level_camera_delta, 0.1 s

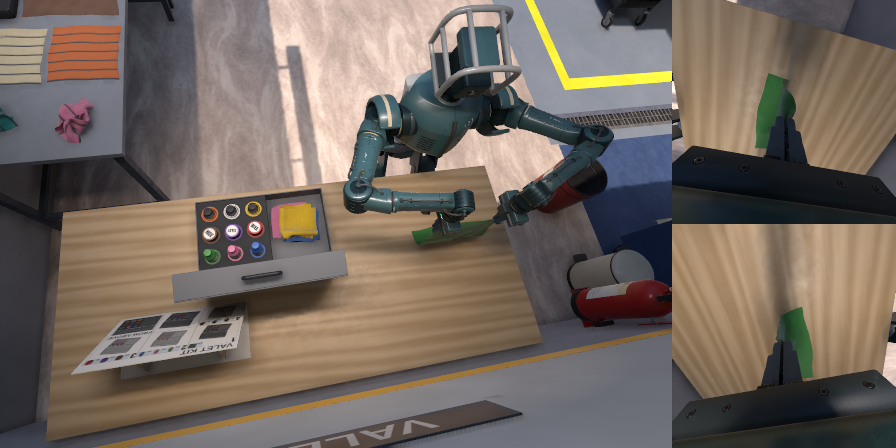R 455 1071 360, 1 100 -3, -17 3 99, 2. L 681 1071 397, 0 100 -3, 16 -3 -99, 2. Base. Camera 1287, 9 94 32, 99 -10 0

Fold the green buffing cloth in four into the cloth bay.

R502521479501501501501 L505521479501500500501 B500500500
